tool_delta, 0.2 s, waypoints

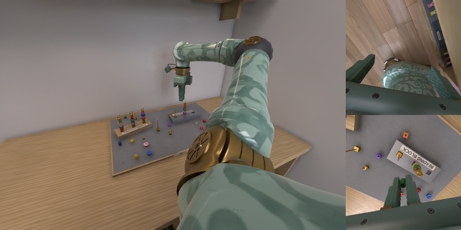R 46 282 624, 1 100 0, 36 0 93, 12. L -301 704 -154, 0 100 0, 28 0 96, 110. Base. Head -74 32. Camera 1285, 0 53 85, 100 0 0

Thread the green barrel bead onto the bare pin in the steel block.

R527496516500501495488 L500500500 B500500500 E501500
